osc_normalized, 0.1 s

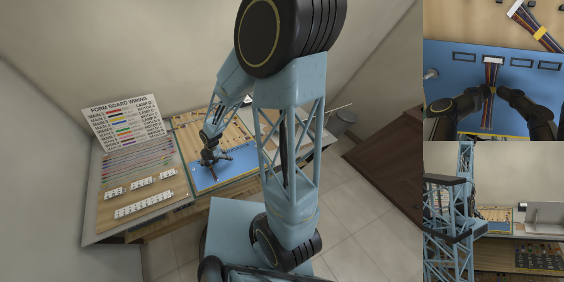R 411 263 50, -2 0 -100, 53 -85 -1, 8, tips 0 -17 176, 30 120 161, 0 15 178, -30 124 157. Base. Head 7 54. Camera 13 212 827, 59 7 -81, 12 -99 0

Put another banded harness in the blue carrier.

[0.083, -0.003, 0.015, 0.007, 0.000, 0.159, 0.89, 0.000, 0.000, 0.000, 0.000, 0.000, 0.000, 0.000, 0.000, 0.000, 0.000, 0.000, 0.000, 0.000, 0.000, 0.000, 0.000, 0.000]
